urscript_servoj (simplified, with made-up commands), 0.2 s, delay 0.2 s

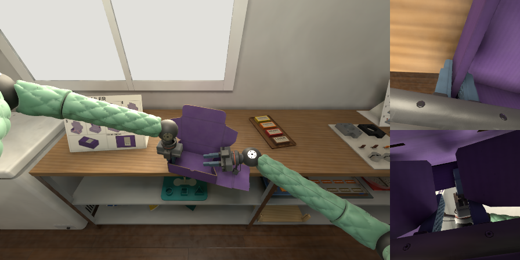R joints 23 47 -45 116 112 -40 113, 617 -53 888, 8 97 -21, -100 8 -3, 35. L joints 97 38 -120 119 81 -65 70, 626 115 860, -1 2 -100, -19 -98 -1, 10. Torso joints 712. Base. Head 0 40. Camera 146 0 1481, 76 0 -65, 0 -100 0
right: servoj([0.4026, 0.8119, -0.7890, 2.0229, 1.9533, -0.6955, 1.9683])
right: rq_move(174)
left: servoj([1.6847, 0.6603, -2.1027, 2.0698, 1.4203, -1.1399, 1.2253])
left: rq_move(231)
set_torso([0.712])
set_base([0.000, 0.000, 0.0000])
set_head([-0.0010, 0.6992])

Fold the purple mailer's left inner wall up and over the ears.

right: servoj([0.3942, 0.8105, -0.7839, 2.0200, 1.9643, -0.6964, 1.9591])
right: rq_move(172)
left: servoj([1.6926, 0.6608, -2.1103, 2.0746, 1.4172, -1.1234, 1.1390])
left: rq_move(238)
set_torso([0.711])
set_base([0.000, 0.000, -0.0003])
set_head([0.0018, 0.6990])
